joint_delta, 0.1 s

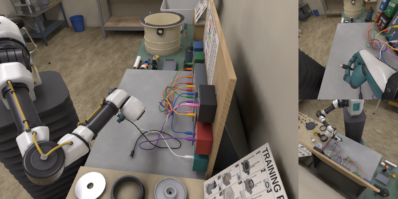R joints -11 64 123 93 -66 4, 315 -256 922, -42 40 -81, 82 54 -16, 1, tips 18 34 106, 19 56 108, 7 45 63, -10 43 56, -22 42 51. Torso joints 379. Base. Camera 104 -904 1583, 37 67 -64, 85 -52 -5

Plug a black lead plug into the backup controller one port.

R516466527377520685499t502519488i505480486m500499501r500500500l500500500 B500500500
